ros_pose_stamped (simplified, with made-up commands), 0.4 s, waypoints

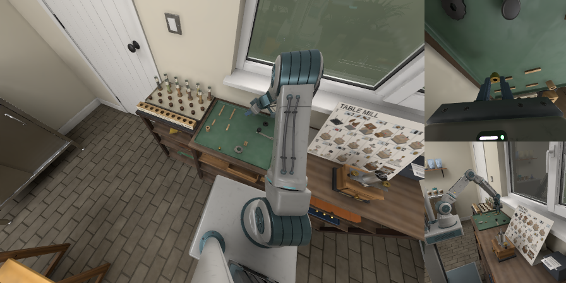R 625 175 82, 15 44 -89, -95 32 0, 21. Base. Camera -13 174 754, 47 18 -87, 35 -94 0
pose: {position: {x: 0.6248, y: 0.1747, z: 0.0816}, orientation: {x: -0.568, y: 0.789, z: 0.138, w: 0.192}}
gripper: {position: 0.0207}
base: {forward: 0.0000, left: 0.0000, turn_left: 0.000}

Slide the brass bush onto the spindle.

pose: {position: {x: 0.5877, y: 0.0741, z: 0.1890}, orientation: {x: -0.568, y: 0.789, z: 0.139, w: 0.190}}
gripper: {position: 0.0000}
base: {forward: 0.0000, left: -0.0001, turn_left: 0.000}
